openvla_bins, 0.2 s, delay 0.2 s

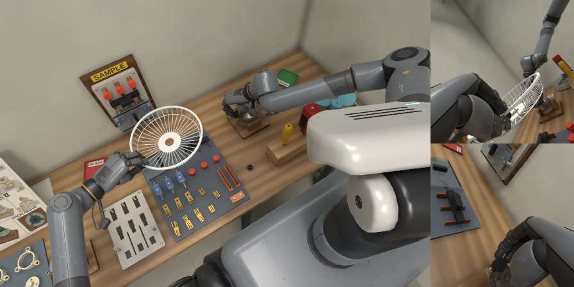R 74 -113 1015, 10 49 87, -88 -36 30, 22, tips 16 25 123, 25 61 123, 6 66 124, -13 40 66. L -216 62 794, 50 -12 86, -40 84 35, 0, tips 17 -42 123, 24 -54 124, 6 -51 124, -14 -43 57. Base. Camera 928, -9 -49 -87

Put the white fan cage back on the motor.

129 127 128 124 108 92 55 128 128 128 128 129 128 128 128 128 128 128 128 128 128 128 128 128 128 2 128 128 128 128 128 128 128 128 128 128 128 128 128 128 128
